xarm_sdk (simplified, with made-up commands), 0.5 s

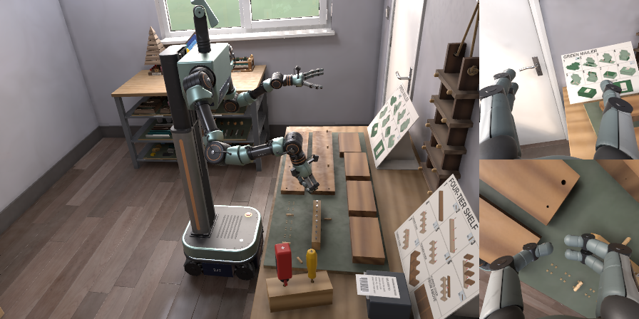R 551 -439 870, 23 12 -97, 64 -77 5, 15, tips 0 -17 130, 12 15 130, -12 16 130. L 588 268 1089, 100 -3 1, -2 -97 -24, 126, tips 0 75 145, 12 -74 147, -12 -74 147. Base. Camera 606 -1720 1784, -22 83 -51, 98 19 -10
right.set_servo_cartesian([550.6, -438.7, 870.2, 176.9, -14.7, 40.3])
right.set_gripper_position(102)
right.move_thumb(0.0, -16.9, 129.9)
right.move_index(11.5, 15.1, 130.4)
right.move_middle(-11.5, 15.5, 130.5)
left.set_servo_cartesian([587.6, 268.4, 1088.8, -86.8, -76.1, -94.6])
left.set_gripper_position(850)
left.move_thumb(0.0, 75.1, 145.4)
left.move_index(11.5, -74.1, 146.5)
left.move_middle(-11.5, -74.1, 146.5)
base.move(0.0, 0.0, 0.0)

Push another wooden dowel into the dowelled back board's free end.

right.set_servo_cartesian([495.1, -544.4, 863.3, 179.8, -1.1, 37.3])
right.move_thumb(0.0, -17.3, 130.1)
right.move_index(11.5, 15.2, 130.3)
right.move_middle(-11.5, 14.8, 130.3)
left.set_servo_cartesian([587.9, 268.0, 1088.2, -86.7, -76.1, -94.7])
base.move(-0.1, 0.1, 0.0)
